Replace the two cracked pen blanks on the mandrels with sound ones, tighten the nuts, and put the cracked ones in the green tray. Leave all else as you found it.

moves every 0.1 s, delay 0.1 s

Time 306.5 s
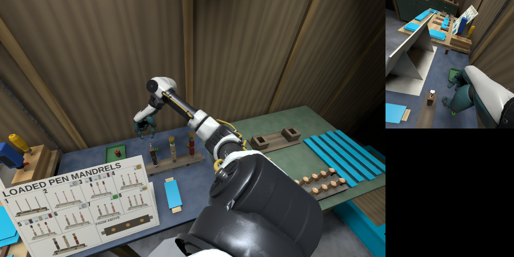C545 R453638371505595468400504496014t515527624i515566626m506544574r490540566l479539560e524605329 E442545

R495532521500519499500
R497539514500519499500
R500546507500519499500
R502550502500520499500
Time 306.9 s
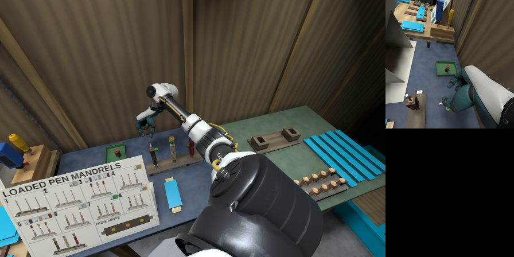C545 R449650381498594466403506523014t515527624i515566626m506544574r490540566l479539560e519607327 E442545

R503552499500520499500
R503553499500519499500
R503546499500517499500
R502537498500514499500
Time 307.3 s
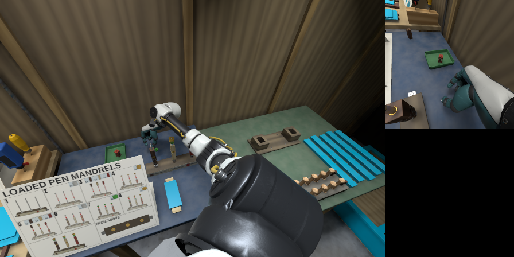C545 R449670382490594466412508547014t515527624i515566626m506544574r490540566l479539560e519614321 E442545

R502523498
R502510499501503500500
hold
hold
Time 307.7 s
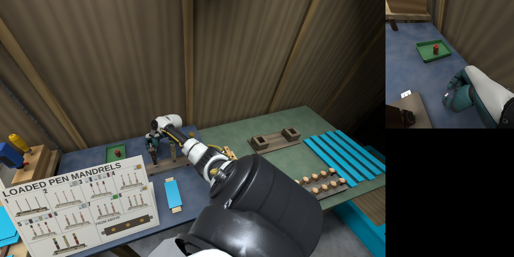C545 R449681382486594467419508558014t515527624i515566626m506544574r490540566l479539560e517617318 E442545

hold
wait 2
R500497498
hold
hold
